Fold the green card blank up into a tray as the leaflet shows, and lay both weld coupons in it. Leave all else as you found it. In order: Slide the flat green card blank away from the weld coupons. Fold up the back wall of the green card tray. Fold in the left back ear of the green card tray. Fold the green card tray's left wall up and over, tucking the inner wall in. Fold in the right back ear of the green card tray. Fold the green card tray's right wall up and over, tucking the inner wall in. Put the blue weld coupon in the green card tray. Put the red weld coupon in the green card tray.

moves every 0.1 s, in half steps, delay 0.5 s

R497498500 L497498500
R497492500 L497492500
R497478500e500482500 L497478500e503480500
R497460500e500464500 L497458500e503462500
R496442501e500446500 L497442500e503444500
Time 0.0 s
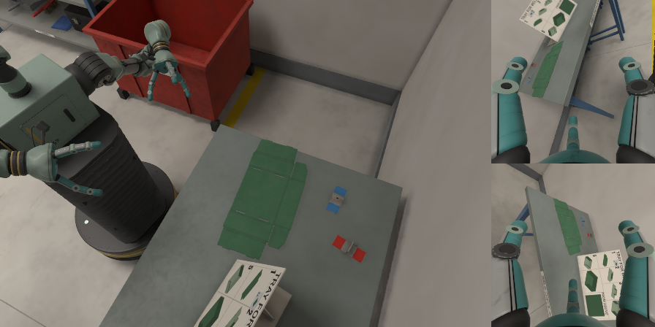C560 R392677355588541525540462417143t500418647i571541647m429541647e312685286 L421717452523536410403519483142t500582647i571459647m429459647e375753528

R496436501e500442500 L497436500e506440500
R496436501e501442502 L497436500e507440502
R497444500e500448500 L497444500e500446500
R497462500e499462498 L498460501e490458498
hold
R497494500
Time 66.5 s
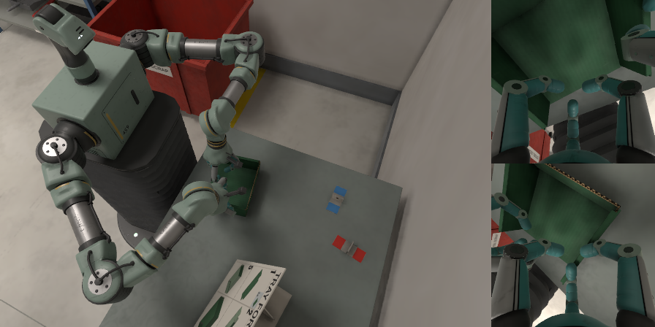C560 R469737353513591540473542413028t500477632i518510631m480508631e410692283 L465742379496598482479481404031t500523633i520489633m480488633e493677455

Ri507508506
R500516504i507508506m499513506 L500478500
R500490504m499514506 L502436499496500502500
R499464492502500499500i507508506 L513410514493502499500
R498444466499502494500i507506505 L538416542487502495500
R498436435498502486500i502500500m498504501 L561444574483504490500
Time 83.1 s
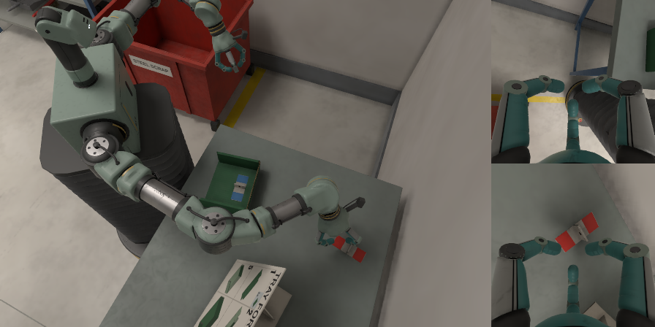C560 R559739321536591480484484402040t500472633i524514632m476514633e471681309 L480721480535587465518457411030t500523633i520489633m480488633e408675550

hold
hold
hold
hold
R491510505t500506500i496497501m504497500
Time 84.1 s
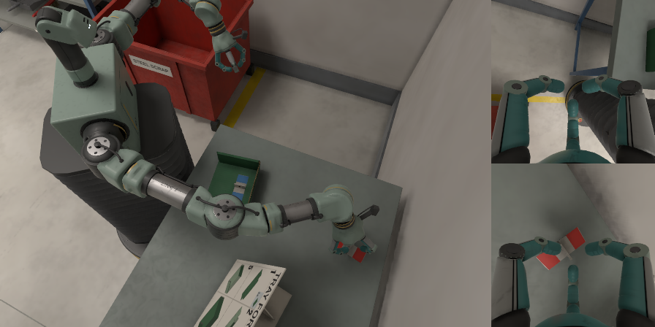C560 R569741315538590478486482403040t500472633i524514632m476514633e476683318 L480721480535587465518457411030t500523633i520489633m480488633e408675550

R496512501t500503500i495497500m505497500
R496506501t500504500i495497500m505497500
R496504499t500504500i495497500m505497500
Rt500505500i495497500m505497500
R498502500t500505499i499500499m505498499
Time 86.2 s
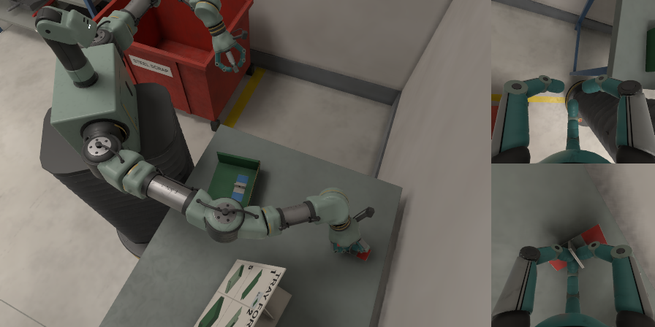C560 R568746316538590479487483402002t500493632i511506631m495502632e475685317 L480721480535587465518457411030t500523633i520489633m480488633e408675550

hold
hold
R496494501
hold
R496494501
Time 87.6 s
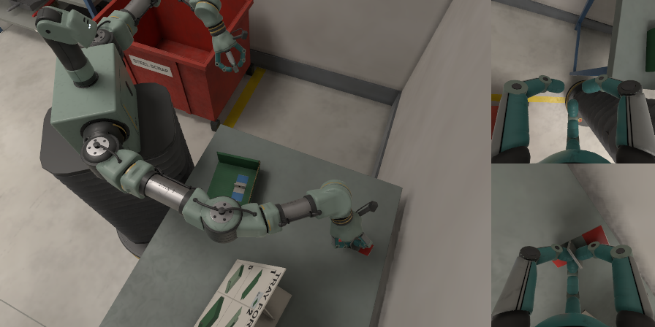C560 R565737318537590478484483403001t500493632i511506631m495502632e475681315 L480721480535587465518457411030t500523633i520489633m480488633e408675550

R382478570517542507500
R382478570517542507500
R382478570517542507500
R382478570517542509500
R380480570517542509500
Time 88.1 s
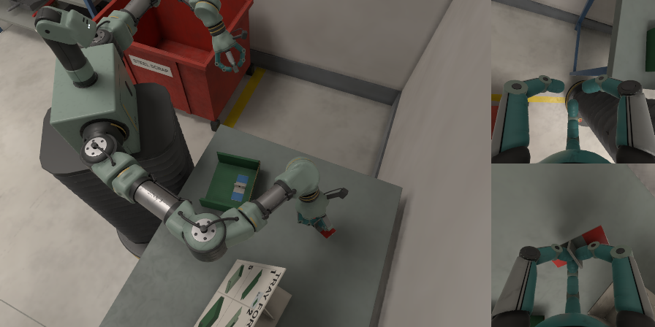C560 R540733332528594479456493410001t500493632i511506631m495502632e467676304 L480721480535587465518457412030t500523633i520489633m480488633e408675550

R379482572517542509500
R379488572515542506500
R379492572515542506500
R381496572515542506500
R382504570517542507500
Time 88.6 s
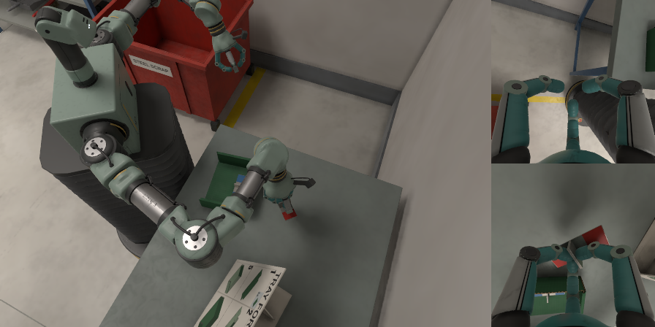C560 R515730347518597484431501427001t500493632i511506631m495502632e463675299 L480721480535587465518457411030t500523633i520489633m480488633e408675550

R386514569517540507500e522548528
R391538564515538506500
R404560556513534506500
R433580538509524506500
R465584519
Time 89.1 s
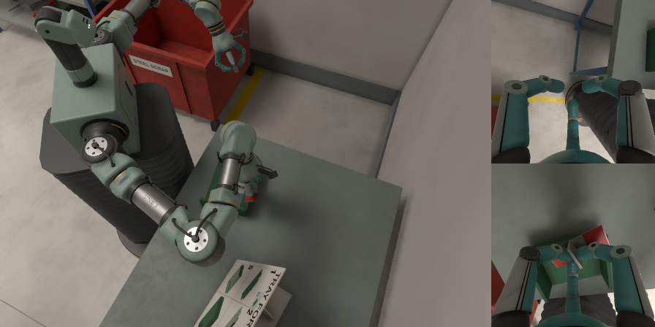C560 R490728362510599490413505452001t500493632i511506631m495502632e464677300 L480721480535587465518457411030t500523633i520489633m480488633e408675550

R487574506
R496556499
R498538498
R498524498
R498512500
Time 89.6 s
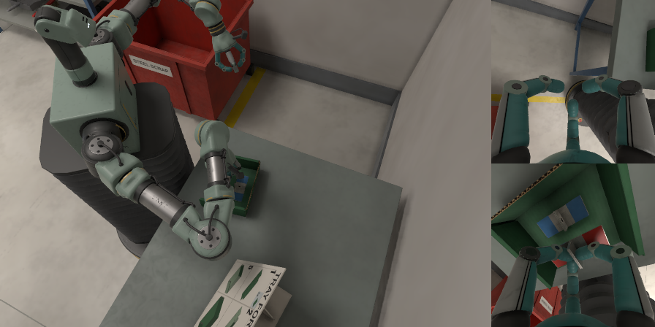C560 R471737373506600497404505474001t500493632i511506631m495502632e468689306 L480721480535587465518457412030t500523633i520489633m480488633e408675550

hold
hold
hold
hold
hold
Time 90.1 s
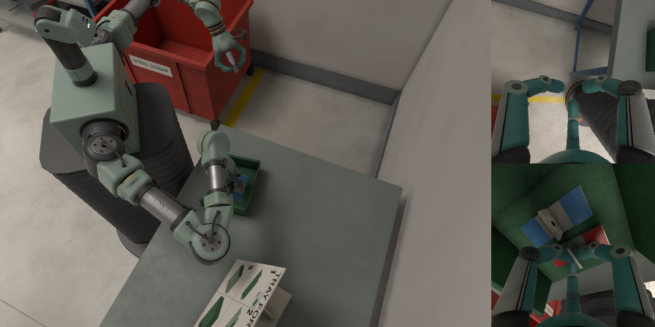C560 R469750374505600498403504476001t500493632i511506631m495502632e466697305 L480721480535587465518457411030t500523633i520489633m480488633e408675550

R500500498
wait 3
Rt500508494i488493491m513493489
R498498498t500496499i497499496m501500495
R498496498t500484501i509505501m486508500
R498492498t500481503i513508502m482511501
R498472500t500482503i515509503m482512502
R498450500i508505501m490507501
R498420502t500496500
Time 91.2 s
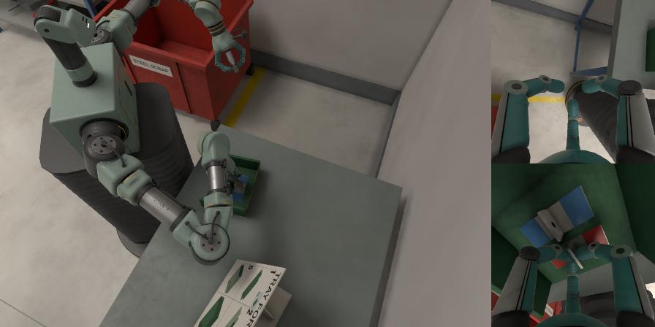C560 R470750374505600498403504475002t500493632i511506631m495502632e466698305 L479721480535587465518457412030t500523633i520489633m480488633e408675550

R497402495500498498500t500499499
R498400473501486492500
R500412447504472488500t500501499
R510440425505462483500
R520464414505458481500
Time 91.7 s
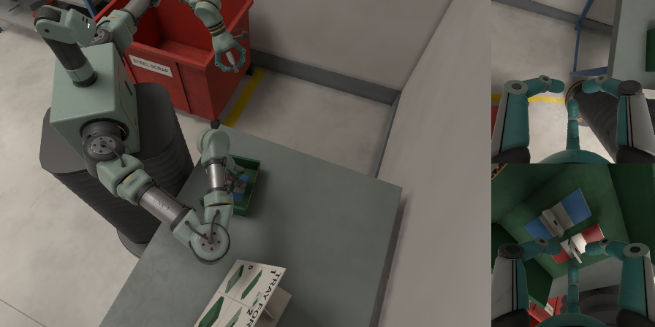C560 R470745374505600498403504475040t500472634i525514632m476514632e466696305 L480721480535587465518457411030t500523633i520489633m480488633e408675550

R522482408505458481500
R521486408505456481500
R510488408503458480500
R500486409503456478500
R487488413503456478500
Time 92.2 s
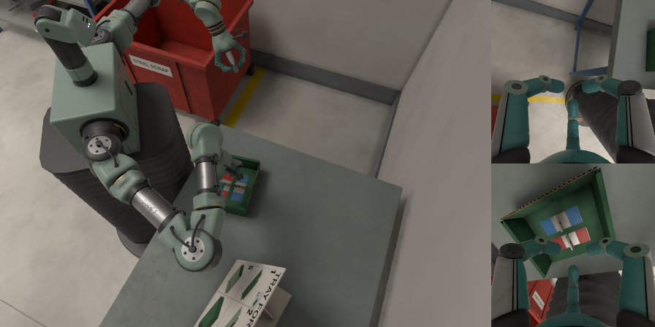C560 R471728366512599502409512461041t500472632i525514632m476514632e462683298 L480721481535587465518457412030t500523633i520489633m480488633e408675550

R479486418505456479500
R478486424505458479500
R480486424505458479500e352482475
R488488423505456479500e366484487
R494488420505456481500e384492494
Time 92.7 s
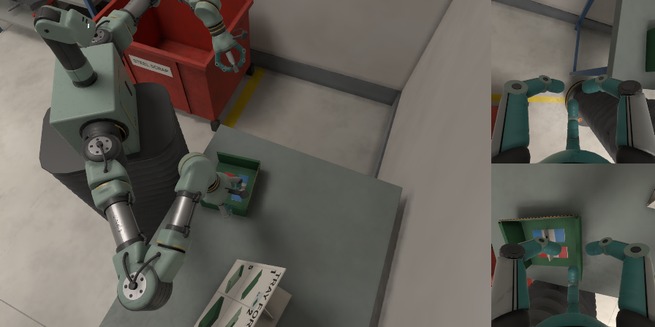C560 R475726348523597510426525437041t500472632i525514632m476514632e435680278 L480721480535587465518457412030t500523633i520489633m480488633e408675550

R499488417505456481500
R501488419505460481500
R499490443502472484500
R498492471
hold
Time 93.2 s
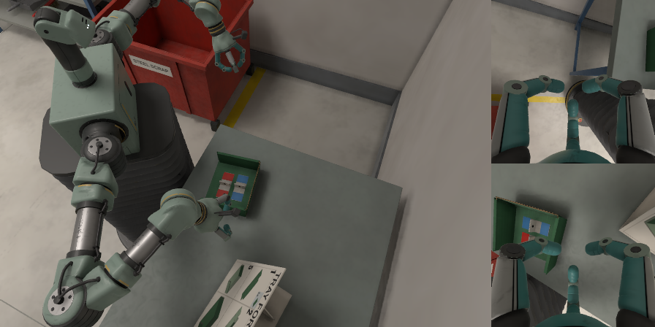C560 R471723330533591525458538418041t500472632i525514632m476514632e401675269 L479721480535587465518457411030t500523633i520489633m480488633e408675550

R498498500500498500500
R498498502
hold
hold
hold
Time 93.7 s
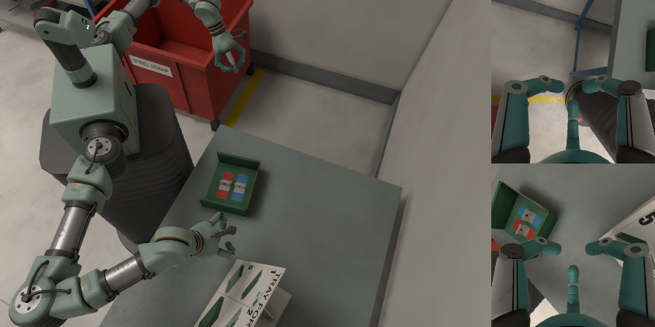C560 R472721317536586535481544412041t500472632i525514632m476514632e386673270 L479721480535587465518457411030t500523633i520489633m480488633e408675550

hold
hold
hold
hold
hold
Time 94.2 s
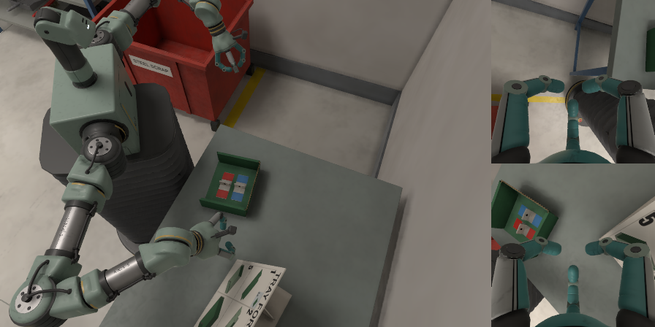C560 R472721317536586535481544412041t500472632i525514632m476514632e386673270 L480721480535587465518457411030t500523633i520489633m480488633e408675550

hold
hold
hold
hold
hold
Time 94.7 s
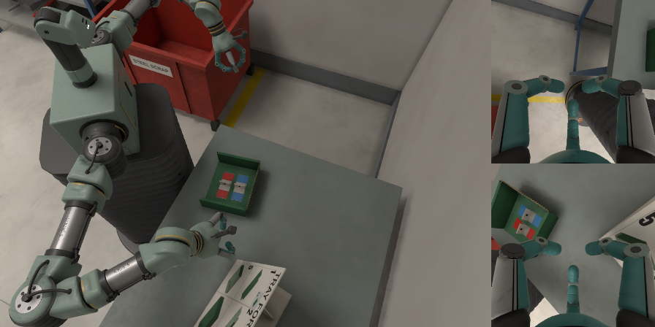C560 R472721317536586535481544412041t500472632i525514632m476514632e386673270 L480721480535587465518457411030t500523633i520489633m480488633e408675550

done
